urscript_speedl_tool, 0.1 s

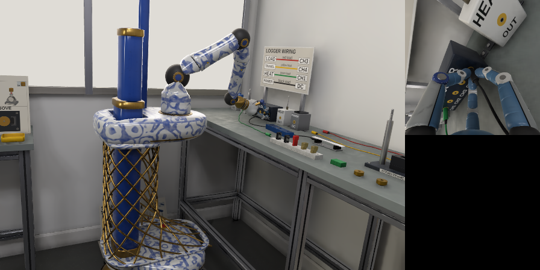R 376 299 1856, 84 35 42, -32 94 -15, 9, tips 0 -12 146, 11 7 146, -10 6 146. Base. Camera 1190, 2 23 97, 100 -7 0

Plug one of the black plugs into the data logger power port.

speedl(in_tool([-0.006, -0.004, -0.006, 0.00, 0.00, 0.00]), a=5)
rq_move(248)
set_thumb([0.000, -0.010, 0.003])
set_index([0.011, 0.013, 0.006])
set_middle([-0.008, 0.010, 0.014])
set_base([0.000, 0.000, 0.00])
